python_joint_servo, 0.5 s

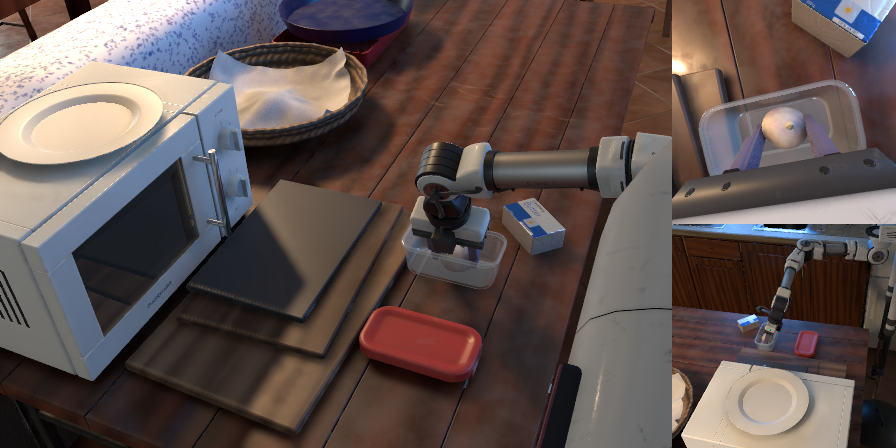R joints -11 96 -106 81 -102 77 94, 701 447 810, 34 -2 -94, 0 -100 2, 53. Torso joints 594. Camera -158 212 1561, 70 37 -61, 42 -91 -6
arm.servo_j([-0.187, 1.679, -1.843, 1.409, -1.773, 1.349, 1.643])
arm.gripper.move(0.053)
torso.move(0.594)

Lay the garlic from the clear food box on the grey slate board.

arm.servo_j([-0.177, 1.736, -1.796, 1.415, -1.723, 1.399, 1.617])
arm.gripper.move(0.046)
